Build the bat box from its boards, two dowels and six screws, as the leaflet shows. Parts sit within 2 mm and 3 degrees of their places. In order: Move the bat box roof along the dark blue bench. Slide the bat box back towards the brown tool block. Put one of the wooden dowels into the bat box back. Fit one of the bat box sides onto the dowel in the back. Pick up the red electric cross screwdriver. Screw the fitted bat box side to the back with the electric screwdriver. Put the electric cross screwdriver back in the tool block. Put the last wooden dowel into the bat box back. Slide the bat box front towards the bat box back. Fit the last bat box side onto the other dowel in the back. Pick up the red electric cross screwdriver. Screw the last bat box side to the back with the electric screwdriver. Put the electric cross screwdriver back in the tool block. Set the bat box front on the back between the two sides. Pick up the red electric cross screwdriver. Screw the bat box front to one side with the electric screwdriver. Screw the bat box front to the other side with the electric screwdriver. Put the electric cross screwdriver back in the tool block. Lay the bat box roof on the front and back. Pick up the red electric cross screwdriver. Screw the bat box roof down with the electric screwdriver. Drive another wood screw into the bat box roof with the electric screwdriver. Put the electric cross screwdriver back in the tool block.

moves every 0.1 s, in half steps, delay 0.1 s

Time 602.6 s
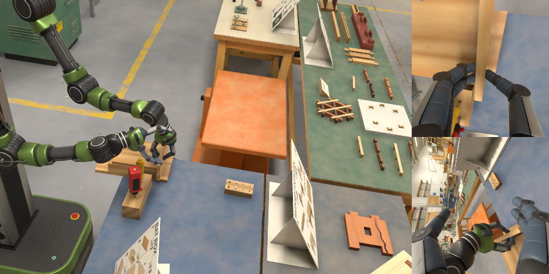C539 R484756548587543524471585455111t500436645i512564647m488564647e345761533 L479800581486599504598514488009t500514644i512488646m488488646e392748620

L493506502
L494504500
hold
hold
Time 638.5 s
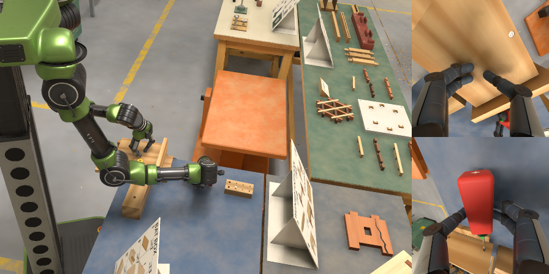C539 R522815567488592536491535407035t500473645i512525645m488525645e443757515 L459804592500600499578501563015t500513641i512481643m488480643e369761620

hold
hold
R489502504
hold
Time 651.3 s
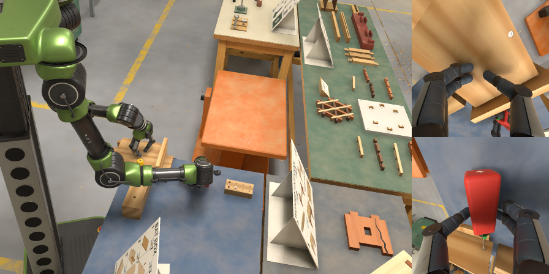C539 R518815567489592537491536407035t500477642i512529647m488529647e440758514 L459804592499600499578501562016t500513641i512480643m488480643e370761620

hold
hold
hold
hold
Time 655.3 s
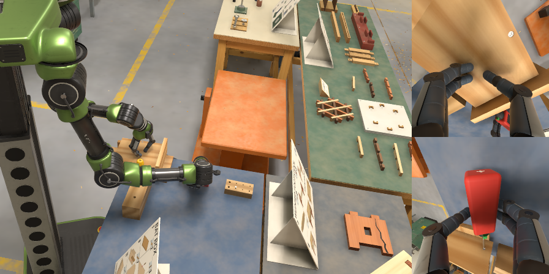C539 R518815567489592537491537407035t500477642i512529647m488529647e439758514 L459804592499600499578501562016t500513641i512480643m488480643e370761620

hold
hold
hold
hold
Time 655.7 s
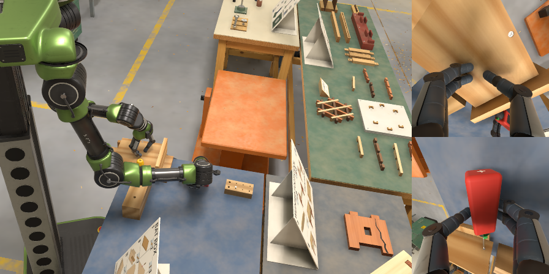C539 R518815567489592538491537407035t500478642i512530647m488529648e439758514 L459804592499600499578501562016t500513641i512480643m488480643e370761620

hold
hold
hold
hold
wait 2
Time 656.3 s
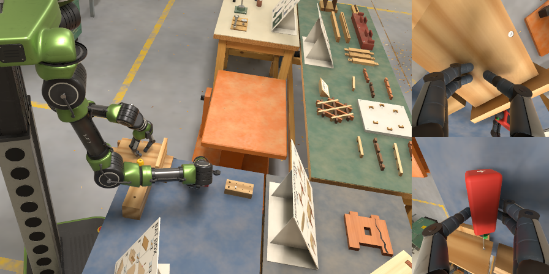C539 R518815567489592538491537407035t500478642i512530647m488530648e439758514 L459804592499600499578501562016t500513641i512480643m488480643e370761620

hold
hold
R479506503
hold
hold
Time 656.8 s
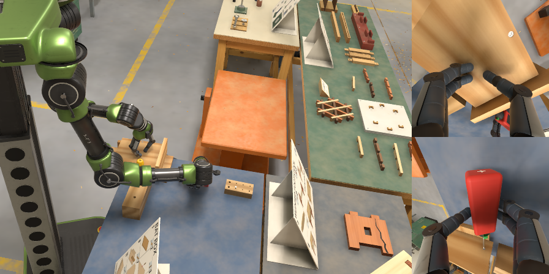C539 R518815567489592538491537407035t500478641i512530648m488530648e439758514 L459804592499600499578501562016t500513641i512480643m488480643e370761620

hold
hold
R478508505
hold
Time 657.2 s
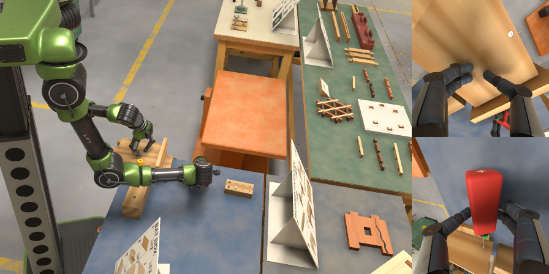C539 R518815567489592538491537407035t500478641i512530648m488530648e439758514 L459804592499600499578501562016t500513641i512480643m488480643e369761620

hold
hold
hold
hold
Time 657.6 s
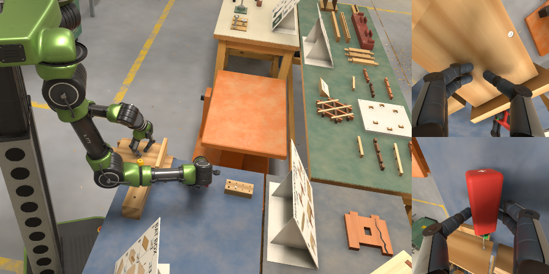C539 R518815567489592538491537408035t500479641i512531648m488530648e438758514 L459804592499600499578501562016t500513641i512480643m488479643e369761620

hold
hold
hold
hold
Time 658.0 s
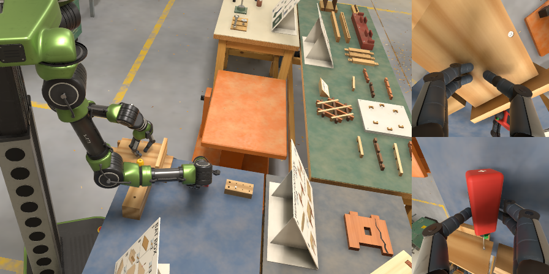C539 R518815567489592538491537408035t500479641i512531648m488531648e438758514 L459804592499600499578501562016t500513641i512480643m488479643e369761620

hold
R480508502
R482508503
R487508502
R493506502
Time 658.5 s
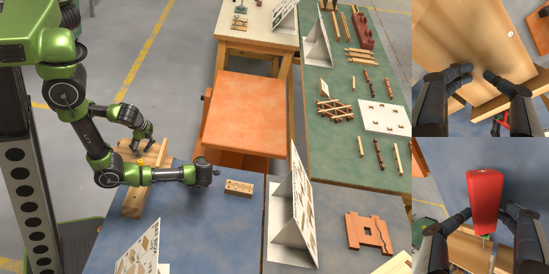C539 R518815567489592538491537408035t500479641i512531648m488530648e439758514 L459804592499600499578501562016t500513641i512480643m488479643e369761620

R502506501
R511504499
R525502498496498502500
R539496497496498499500
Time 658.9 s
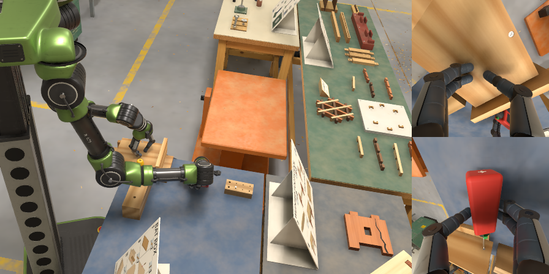C539 R519816567487592537491536407035t500478642i512530647m488530647e441757515 L459804592500600499578501562016t500514641i512481643m488480643e370761620

R551484499498500490500 L502540504
R554472501497500482500t500529487i500471489
R550458503498502472500
R546446505495502462500
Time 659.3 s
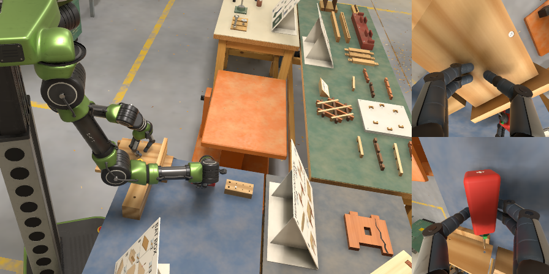C539 R527812567494593535494535407035t500477642i512529647m488529647e445756515 L459804592500600499578501562016t500514641i512481643m488480643e370761620

R540442505496502455500
R537442503495502451500
R538448498495500451500
R541456495492500451500
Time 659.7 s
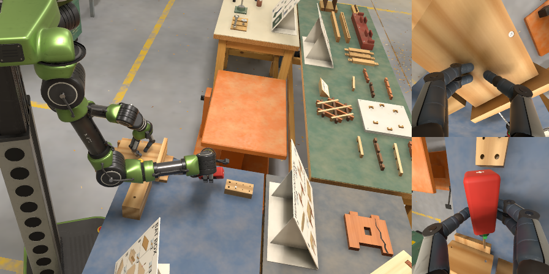C539 R533802567519592533502533406035t500477642i512529647m488529647e439758515 L459804592500600499578501562016t500514641i512481643m488480643e370761620

R544462495492500451500
R545464493490500450500
R548464493492500451500
R548464493492498451500
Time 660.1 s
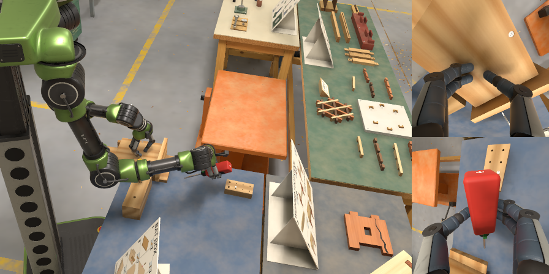C539 R540796566544585529511527404035t500477642i512529647m488529647e434759514 L459804592500600499578501562016t500514641i512481643m488480643e370761620

R548462493492498451500
R546462492492500451500
R545458493492500451500
R545454493493500449500
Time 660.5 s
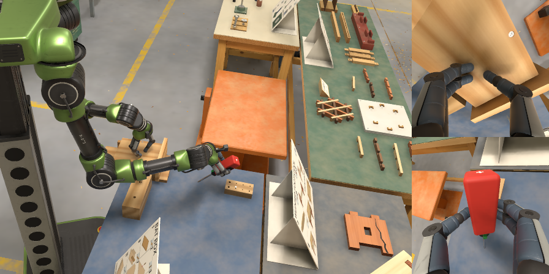C539 R548789564566571526518519403035t500477642i512529647m488529647e432760514 L459804592500600499578501562016t500514641i512481643m488480643e370761620

R541452495493500449500t500530486i500471490m500470489
R539452494493500449500
R536452494493500449500
R534450494492500451500
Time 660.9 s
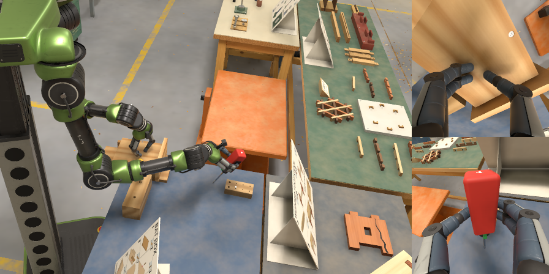C539 R555780563583550524522510403035t500477642i512529647m488529647e429760513 L459804592500600499578501562016t500514641i512481643m488480643e370761620

R529454493492500451500
R526458494493502452500
R522474495494502458500
R518488497494502464500
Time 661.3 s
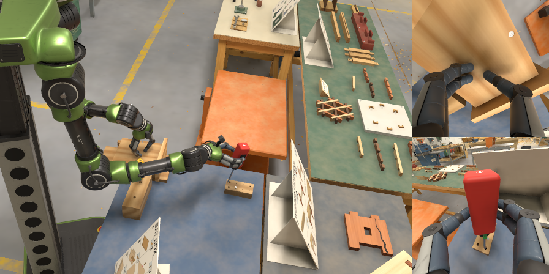C539 R559772562594527522523500403035t500477642i512529647m488529647e428761513 L459804592500600499578501562016t500514641i512481643m488480643e370761620

R514508499495500475500
R508522499497500485500
R506526500498500493500
R504522501
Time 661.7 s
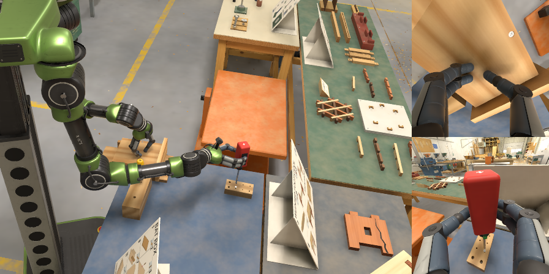C539 R560774562596516521522495403035t500477642i512529647m488529647e427761513 L459804592500600499578501562016t500514641i512481643m488480643e370761620

hold
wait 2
R504504501t500531485i500472491m500471490
hold
hold
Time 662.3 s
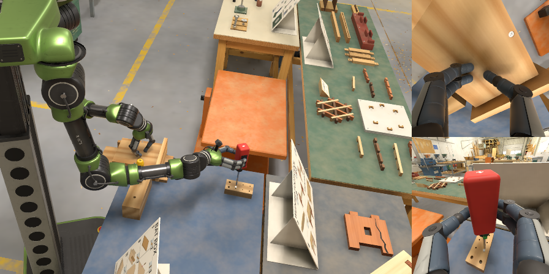C539 R560775561596516521522495403035t500477642i512530647m488529647e427761513 L459804592500600499578501562016t500514641i512481643m488480643e370761620

hold
hold
hold
R506504502
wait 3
R504510501502500501500
R504514501504500501500
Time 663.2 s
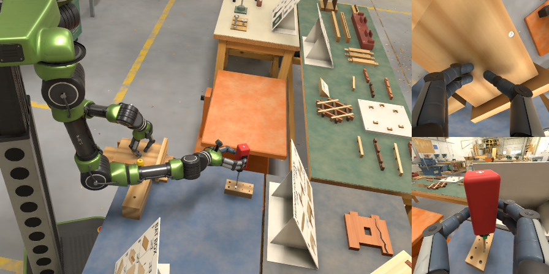C539 R561776561596516521522495403035t500477642i512530647m488529647e428761513 L459804592500600499578501562016t500514641i512481643m488480643e370761620

R504514501
hold
hold
hold
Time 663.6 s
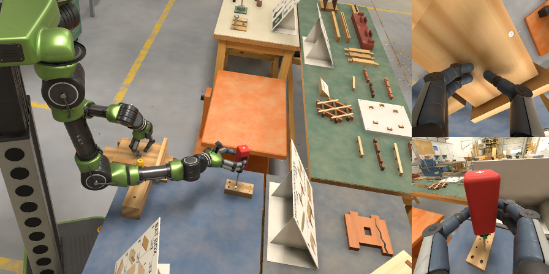C539 R561777561596516521522497403035t500477642i512530647m488529647e428761513 L459804592500600499578501562016t500514641i512481643m488480643e370761620

R502506501
R502508501
R502512501
R503514500
R503514500
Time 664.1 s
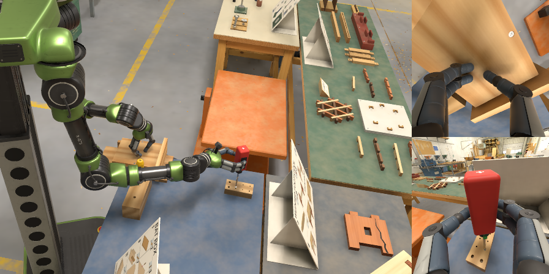C539 R560778561596516522522497403035t500477642i512530647m488529647e428761513 L459804592500600499578501562016t500514641i512481643m488480643e370761620

Rt500531484
R503512503
hold
hold
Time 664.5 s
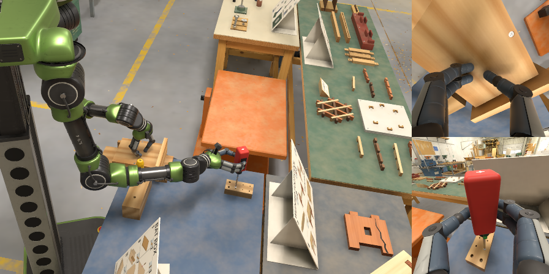C539 R560779561596515521522497403035t500478642i512530647m488529647e428761513 L459804592500600499578500562016t500514641i512481643m488480643e370761620

hold
hold
hold
hold
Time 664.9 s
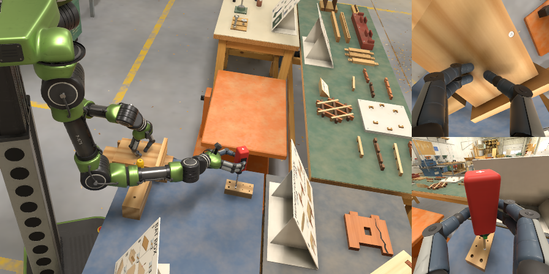C539 R560779561596515522522497403035t500478642i512530647m488529647e428761513 L459804592500600499578500562016t500514641i512481643m488480643e370761620

hold
R504506501
R504500501
R504492501
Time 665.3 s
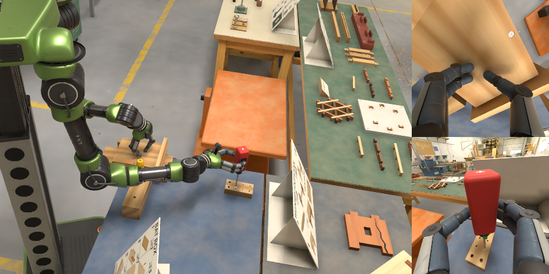C539 R560779561596516522522497403035t500478642i512530647m488529647e428761513 L459804592500600499578500562016t500514641i512481643m488480643e370761620

R504478501
R506460502
R505448504
R503444505502500504500
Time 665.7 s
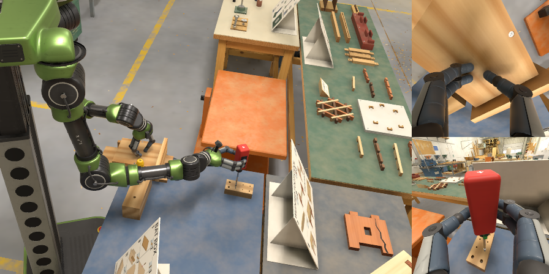C539 R560774561596516522522497403035t500478642i512530647m488529647e427761513 L459804592500600499578501562016t500514641i512481643m488480643e370761620

R499446510502500510500
R497460519506500521500
R494478526505500531500
R491500532508500541500
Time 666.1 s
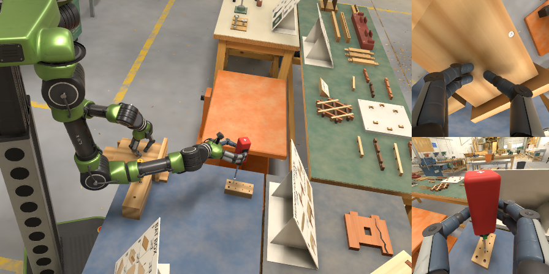C539 R559766563594524522522501403035t500478642i512530647m488529647e428761513 L459804592500600499578501562016t500514641i512481643m488480643e370761620

R490518536508500546500
R489534538508500549500
R489542541508500549500
R485552542507500551500t500531483
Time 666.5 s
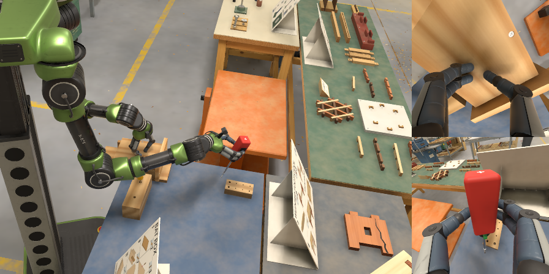C539 R557771569585547524521511403035t500478642i512530647m488529647e432760515 L459804592500600499578501562016t500514641i512481643m488480643e370761620

R485554542507498551500
R484558541506498552500
R484558541506498552500
R481560541506498552500
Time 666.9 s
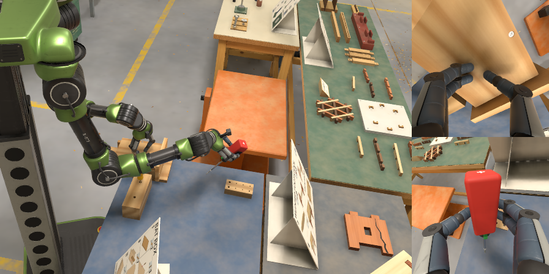C539 R553780576569568526517520404035t500478641i512530647m488530647e437758518 L459804592500600499578501562016t500514641i512481643m488480643e370761620

R482560543506498552500
R482560543506498552500
R484558544504498551500
R485558545504498551500
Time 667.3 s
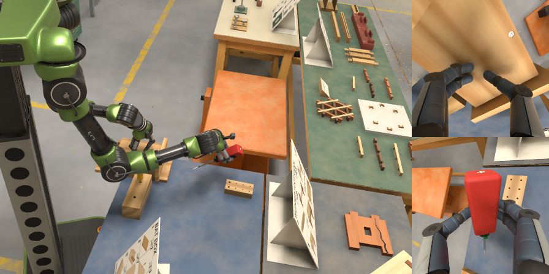C539 R549790583546584529511527404035t500478641i512530647m488530647e445755521 L459804592500600499578501562016t500514641i512481643m488480643e370761620

R487560546504500551500
R487562549506500552500
R487564552506500552500
R485568555506500552500
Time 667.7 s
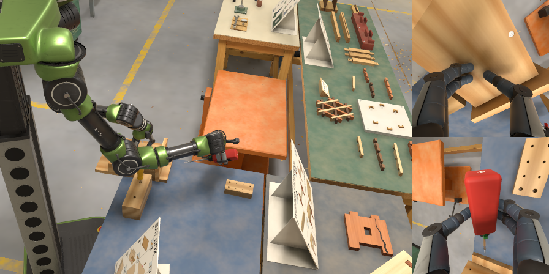C539 R546800590521593532503532405035t500478641i512530647m488530647e455750525 L459804592500600499578501562016t500514641i512481643m488480643e370761620

R479570556505498549500
R470568554507498545500
R463560547506498539500
R458546538504500529500
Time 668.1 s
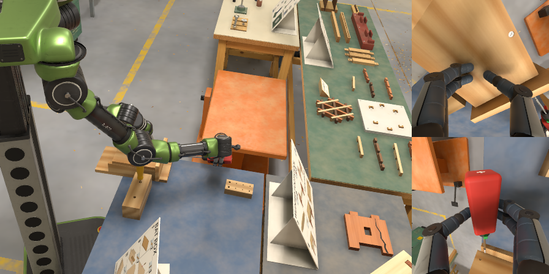C539 R540811599496594535495534406035t500478641i512530647m488530647e466743531 L459804592500600499578501563016t500514641i512480643m488480643e370761620

R458530528502500520500
R466516516
R478506507
hold
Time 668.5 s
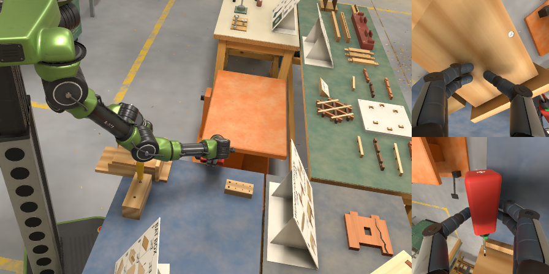C539 R534815602488593535492535406035t500478641i512530647m488530648e465742533 L459804592500600499578501563016t500514641i512480643m488480643e370761620

R496502502
hold
hold
hold
hold
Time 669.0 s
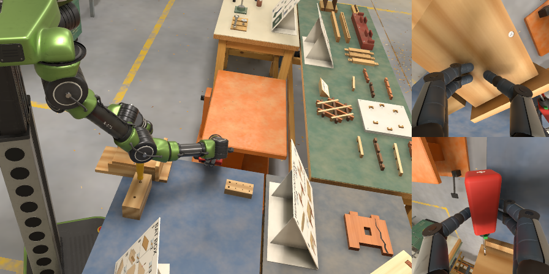C539 R533815603488593535492535406035t500478641i512530647m488530648e464743533 L459804592500600499578501563016t500514641i512480643m488480643e370761620

hold
hold
hold
R503500500
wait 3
R500502500
R497502500500500503500
R493502502
R493502502
hold
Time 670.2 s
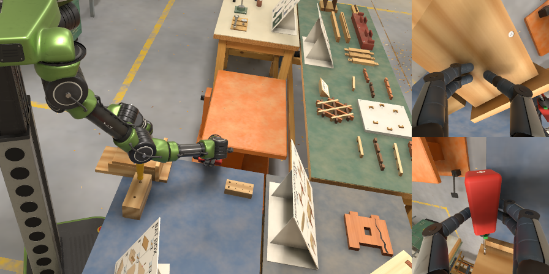C539 R532815602487593535492535407035t500478641i512530647m488530648e463744532 L459804592500600499578501563016t500514641i512480643m488480643e370761620

hold
hold
hold
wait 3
R502500501
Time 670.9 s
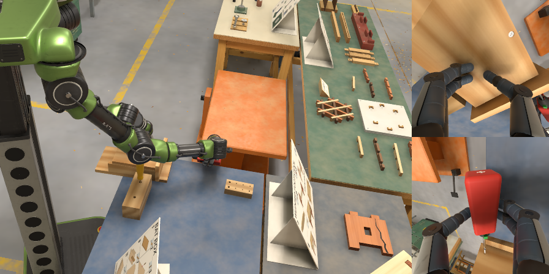C539 R531815603487593535492535407035t500478641i512530647m488530648e463744532 L459804592500600499578501563016t500514641i512480643m488480643e370761620

R500500503
R497500503t500531482i500471491m500470490
R495500503
R493500502
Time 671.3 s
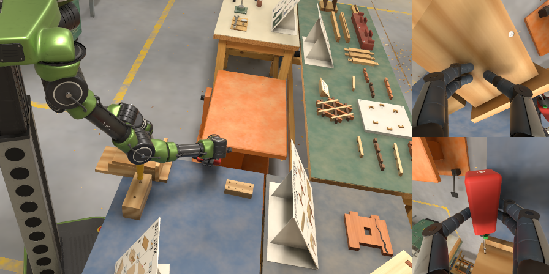C539 R531815603487593535492535407035t500479641i512531648m488530648e462745532 L459804592500600499578501563016t500514641i512480643m488480643e370761620

R493502502
hold
hold
hold
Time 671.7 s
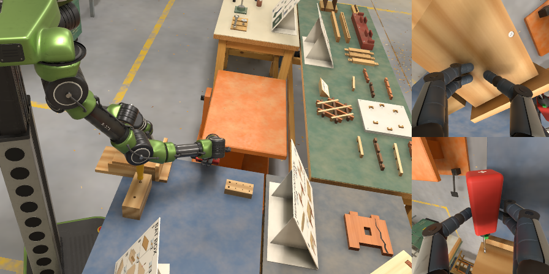C539 R530815603487593535492535407034t500479640i512531648m488531648e461746532 L459804592500600499578501563016t500514641i512480643m488480643e370761620

R503500500
hold
hold
R500502500
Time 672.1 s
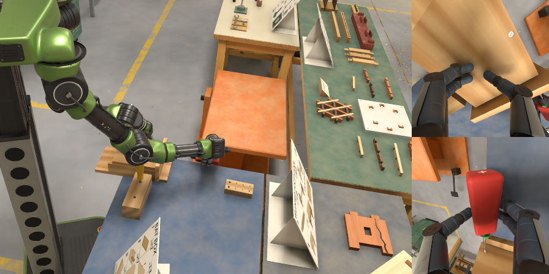C539 R529815603487593535492535407034t500479640i512531648m488531648e461746532 L459804592500600499578501563016t500514641i512480643m488480643e370761620

R499502502
R493502502
R492500504
R490500502
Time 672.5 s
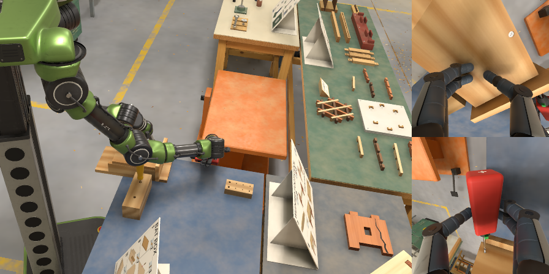C539 R529815603487593535492535407034t500479640i512531648m488531648e460746532 L459804592500600499578501563016t500514641i512480643m488480643e370761620

R490500502
hold
R496500502
hold
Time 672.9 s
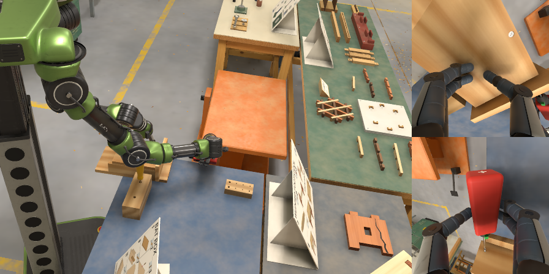C539 R527815603487593535492535407034t500479640i512531648m488531648e458748531 L459804592500600499578501563016t500514641i512480643m488480643e370761620

R502502501
Rt500529484i500469490m500468489
hold
hold
R502500501
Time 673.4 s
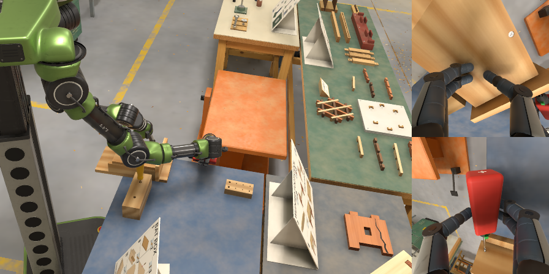C539 R526815603487593535492535407034t500479640i512531648m488531648e458748531 L459804592500600499578501563016t500514641i512480643m488480643e370761620

R500500500
R499500502
R497502500
R496502502
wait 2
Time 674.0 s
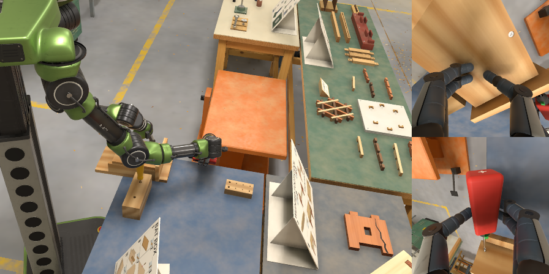C539 R526815603488593535492535407034t500479640i512531648m488531648e457748531 L459804592500600499578501563016t500514641i512480643m488480643e370761620

R496502502
hold
hold
hold
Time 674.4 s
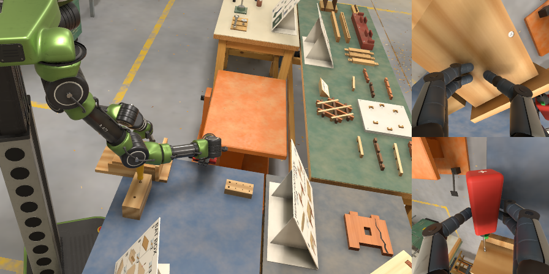C539 R526815603488593536492535407034t500479640i512531648m488531648e457748531 L459804592500600499578501563016t500514641i512480643m488480643e370761620

R494502500
hold
hold
R493504502
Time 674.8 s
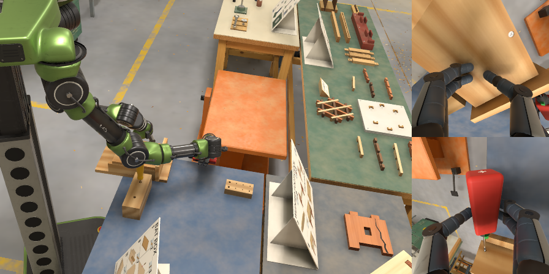C539 R526815603488593536492535407034t500479640i512531648m488531648e457748531 L459804592500600499578501563016t500514641i512480643m488480643e370761620

hold
hold
hold
hold
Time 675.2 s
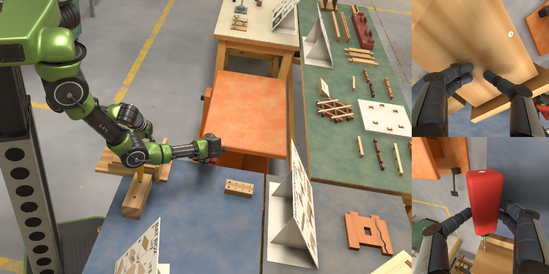C539 R526815603488593536492535407034t500479640i512531648m488531648e457748531 L459804592499600499578501563016t500513641i512480643m488480643e370761620

hold
R493504502
hold
R490504502
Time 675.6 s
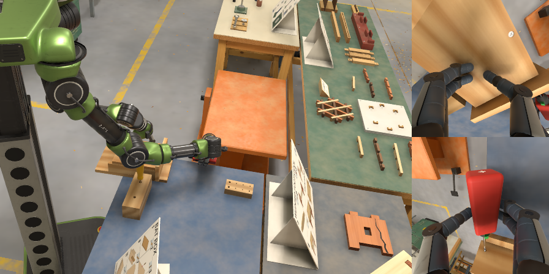C539 R526815603488593536492535407034t500479640i512531648m488531648e457748531 L459804592500600499578501563016t500513641i512480643m488480643e370761620

hold
hold
hold
hold
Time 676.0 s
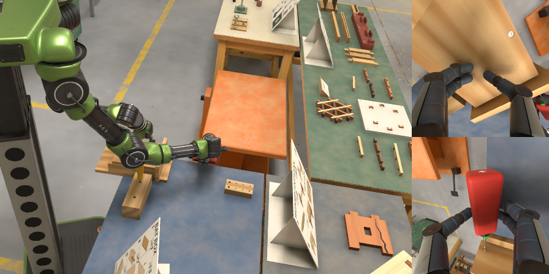C539 R526815603488593536492535407034t500480640i512531648m488531648e456748531 L459804592499600499578501563016t500513641i512480643m488480643e370761620

R490504502
hold
hold
R490504502
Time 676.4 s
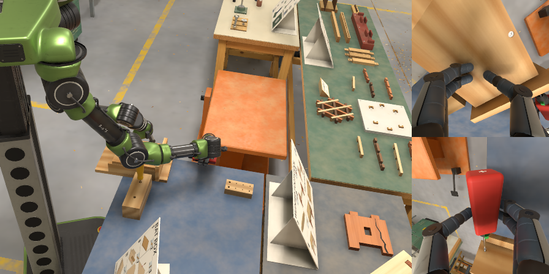C539 R526815603488593536492535407034t500480640i512531648m488531648e456749531 L459804592499600499578501563016t500513641i512480643m488480643e370761620

Rt500529485
hold
R490504502
hold
